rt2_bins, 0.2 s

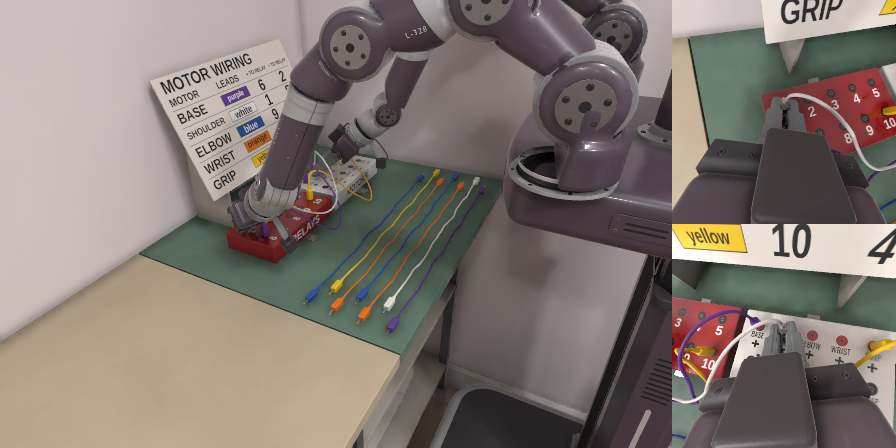R 614 -85 64, 70 25 -67, 34 -94 1, 11. L 613 203 60, 68 -31 -67, -41 -91 0, 11. Base. Camera 17 814 565, 45 -72 -53, -86 -50 -4

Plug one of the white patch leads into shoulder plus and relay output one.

0 128 128 129 127 128 128 255 129 128 129 128 128 128 255 128 128 128
